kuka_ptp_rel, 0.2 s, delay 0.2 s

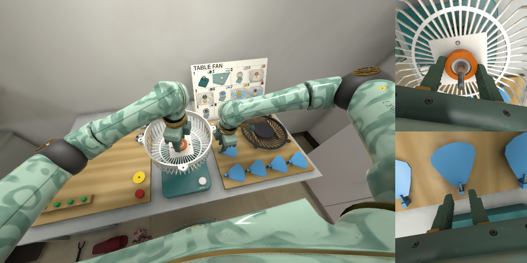R joints 92 43 -113 111 99 -79 5, 415 -194 857, 0 0 -100, -100 2 0, 26. L joints 69 9 -70 98 116 -137 -160, 415 -11 948, 0 0 -100, 92 -38 0, 50. Torso joints 338. Base. Camera 139 -17 1366, 59 -13 -79, -22 -98 0

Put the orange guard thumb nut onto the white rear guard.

R: PTP_REL {A1 0.06, A2 0.04, A3 -0.03, A4 0.21, A5 -0.07, A6 -0.05, A7 0.20}
L: PTP_REL {A1 0.00, A2 0.15, A3 -0.10, A4 0.46, A5 0.15, A6 -0.02, A7 -0.22}
L: GRIP(65.1)
